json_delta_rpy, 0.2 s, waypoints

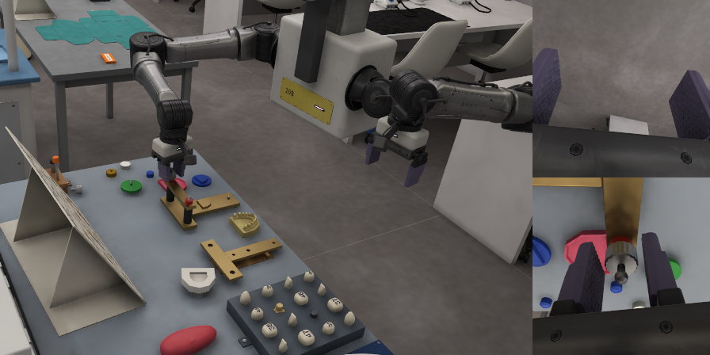R 507 -62 104, -1 0 -100, 100 2 -1, 35. L 333 474 346, 0 0 -100, 0 -100 0, 94. Base. Camera 1318 1039 948, -63 -58 -52, -73 67 13

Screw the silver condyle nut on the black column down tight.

{"right": {"position": {"x": 0.0, "y": 0.0, "z": 0.1}, "rotation": {"roll": 0.0, "pitch": 0.0, "yaw": 8.7}}, "left": {"position": {"x": -0.1, "y": 0.0, "z": 0.0}}, "base": {"forward": 0.1, "left": 0.2, "turn_left": 0.0}}
